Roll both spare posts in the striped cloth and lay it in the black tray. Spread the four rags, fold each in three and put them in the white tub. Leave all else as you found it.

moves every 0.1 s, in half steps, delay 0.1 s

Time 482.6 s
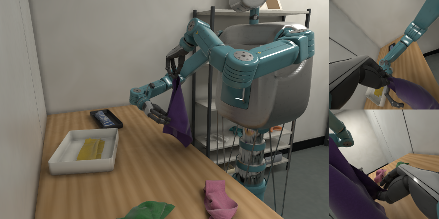C517 R500587510588541476474500403013t516534623i521562625m504563625e511558596 L508542520493600505579508439000t514458624i521451625m503456624e553525439

Rt500498500m501500500
Rt500499501m500499500
R500500502
Rt500508498i500495498m500497499
Rt500501500i500499500m500499500
Rt500503499i500499500
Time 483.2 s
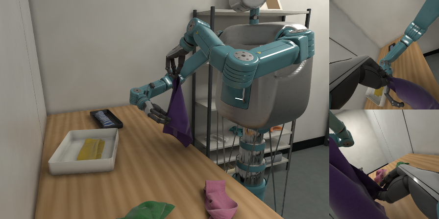C517 R500587510588541476474500403015t515532624i521562625m504562625e511558596 L508542520493600505579508439000t514458624i521451625m503456624e553525439

Rt501507498i500496499m500498499
Rt500497501i500501501m500501501
Rt500502500i500499500m500499500
Rt499495502i500502501m500500501
Rt500499500
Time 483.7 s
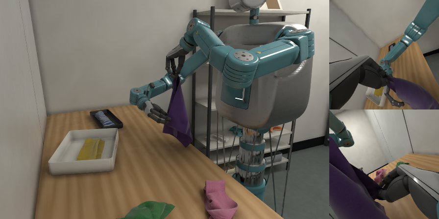C517 R500587510588541476474500403008t516537623i521559625m504561625e511558596 L508542520493600505579508439000t514458624i521451625m503456624e553525439

R502500502t500506498i500496499m500497499
Rt500499500i500501500m500499500
Rt500505499i500497499m500498499
Rt501508498i500495499m500497499
Rt501512496i500492497
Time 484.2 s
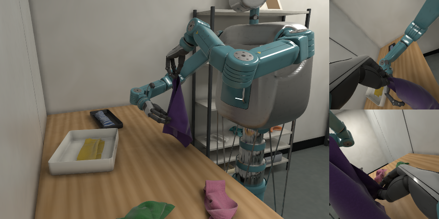C517 R501587511588541476474500403005t515539623i521558624m504559625e511559597 L508542520493600505579508439000t514458624i521451625m503456624e553525439

Rt501509497i500494498m500497499
Rt499495502i500503501m500502501
Rt500498501i500500501m500501501
Rt500503499i499497499m500499500
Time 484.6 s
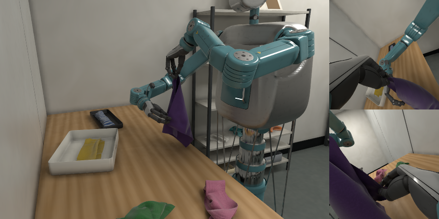C517 R501587511588541476474500403002t516541623i521557624m504557624e511559597 L508542520493600505579508439000t514458624i521451625m503456624e553525439

Rt501511496i499492497m500496498
hold
Ri500494498m500497499
Rt501512495i500492497m500496498
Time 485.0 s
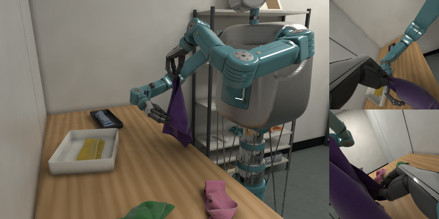C517 R501587511588541476474500403000t515541623i521556624m504557624e511559597 L508542520493600505579508439000t514458624i521451625m503456624e553525439

Rt502519492i500487495m500494498
R500500502t502520491
Rm501494497
Rt502521491i498486494m501493497
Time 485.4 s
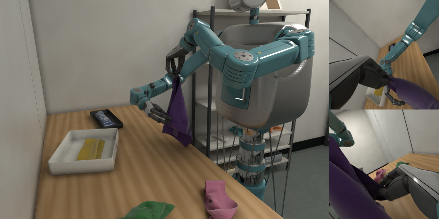C517 R501587511588541476474500403000t516541623i522556624m504556624e511559597 L508542520493600505579508439000t514458624i521451625m503456624e553525439

hold
hold
hold
Ri499485494m500492497
hold
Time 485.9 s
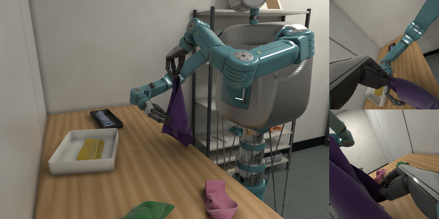C517 R501587511588541476474500403000t516542623i521556625m504556625e511559597 L508542520493600505579508439000t514458624i521451625m503456624e553525439

hold
hold
Rt502522490
hold
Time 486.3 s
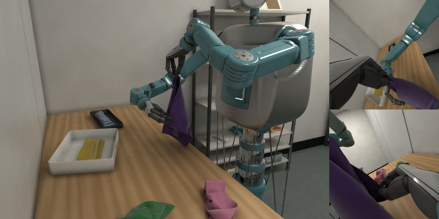C517 R501587511588541476474500403000t516541623i521556625m504556625e511559597 L508542520493600505579508439000t514458624i521451625m503456624e553525439

hold
hold
hold
hold
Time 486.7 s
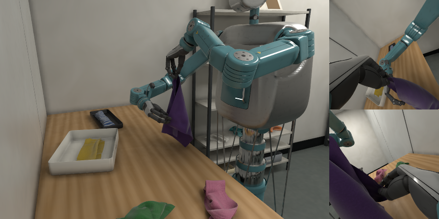C517 R501587511588541476474500403000t516541623i521556625m504556625e511559597 L508542520493600505579508439000t514458624i521451625m503456624e553525439

hold
hold
hold
hold
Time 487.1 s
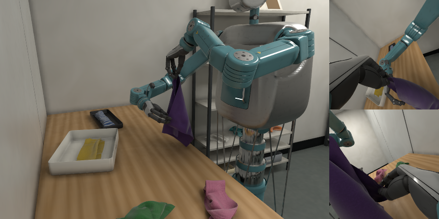C517 R501587511588541476474500403000t516541623i521556625m504556625e511559597 L508542520493600505579508439000t514458624i521451625m503456624e553525439

hold
hold
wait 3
R494498498500498504500 L500500502500506500500
R488496497500496506500 L502500504500514500500
